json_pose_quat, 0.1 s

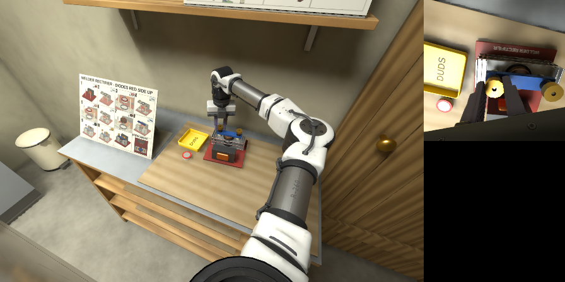R 819 230 954, 0 0 -100, 43 -90 0, 25. Base. Head 23 44. Camera 246 32 1457, 66 27 -70, 38 -92 0
{"arm": {"position": [0.819, 0.230, 0.954], "rotation": [0.000, 0.976, 0.218, -0.001], "gripper": 0.025}, "base": [0.000, 0.000, 0.000], "head": [0.394, 0.773]}

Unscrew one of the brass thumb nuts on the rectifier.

{"arm": {"position": [0.819, 0.230, 0.953], "rotation": [-0.004, 0.932, 0.363, -0.002], "gripper": 0.035}, "head": [0.395, 0.772]}
